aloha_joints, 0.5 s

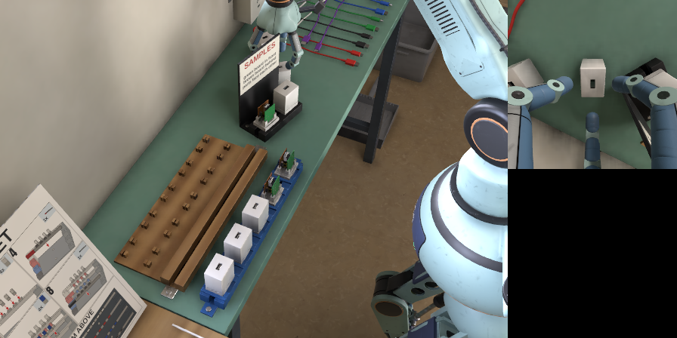R joints 36 36 93 6 46 -127, 426 -318 78, -1 1 -100, 4 100 0, 53, tips 0 -34 147, 30 17 146, -30 17 147. Torso joints 292. Base. Camera 215 805 1031, 15 -63 -76, -97 -23 0
[0.627, 0.629, 1.623, 0.097, 0.805, -2.223, 0.37, 0.000, -0.034, 0.147, 0.030, 0.017, 0.146, -0.030, 0.017, 0.147, 0.292, 0.000, 0.000, 0.000]

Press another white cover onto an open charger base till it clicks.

[0.625, 0.645, 1.631, 0.098, 0.775, -2.225, 0.37, 0.000, -0.034, 0.146, 0.030, 0.017, 0.146, -0.030, 0.017, 0.147, 0.292, 0.000, 0.000, 0.000]
